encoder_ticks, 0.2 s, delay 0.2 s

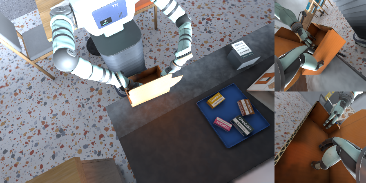R joints 110 34 -134 105 -3 -19 121, 462 -39 795, 8 -3 -100, 44 90 1, 50, tips 12 11 104, 19 76 105, 4 71 105. L joints 40 39 -28 97 103 -91 -33, 484 133 821, 17 -2 -98, 11 99 0, 10, tips 14 -42 100, 22 -65 109, 1 -64 112. Torso joints 223. Base. Camera 829 -126 1682, -39 7 -92, 45 88 -12
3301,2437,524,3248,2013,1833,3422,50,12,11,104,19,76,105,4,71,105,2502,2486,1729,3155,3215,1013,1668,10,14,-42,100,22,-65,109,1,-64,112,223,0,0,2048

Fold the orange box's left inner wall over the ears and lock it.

3284,2430,521,3235,2010,1828,3420,51,12,8,105,18,72,106,4,72,105,2503,2497,1734,3157,3227,1008,1668,0,18,-59,89,20,-53,108,1,-55,110,222,0,0,2048
